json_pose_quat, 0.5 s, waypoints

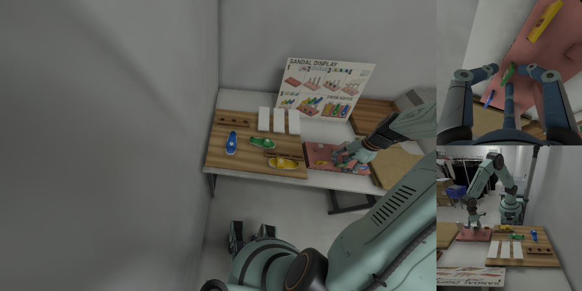R 388 -306 855, -4 -2 -100, 100 0 -4, 37, tips 0 -29 147, 22 13 146, -22 13 146. Base. Camera 43 218 1465, 52 7 -85, 13 -99 0
{"arm": {"position": [0.388, -0.306, 0.855], "rotation": [0.007, -0.708, -0.705, 0.022], "gripper": 0.037, "thumb": [0.000, -0.029, 0.147], "index": [0.022, 0.013, 0.146], "middle": [-0.022, 0.013, 0.146]}, "base": [0.000, 0.000, 0.000]}

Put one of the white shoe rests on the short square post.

{"arm": {"position": [0.419, -0.279, 0.979], "rotation": [-0.205, -0.544, -0.813, -0.008], "gripper": 0.092, "thumb": [0.000, -0.054, 0.147], "index": [0.047, 0.027, 0.147], "middle": [-0.046, 0.027, 0.146]}}
